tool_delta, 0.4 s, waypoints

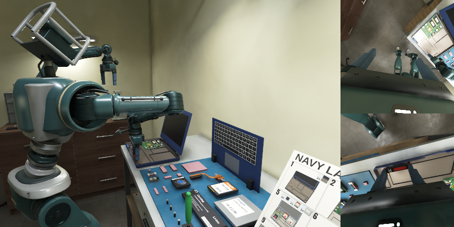R -184 446 990, 0 100 1, -36 -1 93, 57. L -399 84 1313, 0 100 0, 78 0 -62, 110. Base. Camera 490, 0 21 98, 100 1 0

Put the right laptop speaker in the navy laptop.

R499500517500500499486 L500500500 B500500500
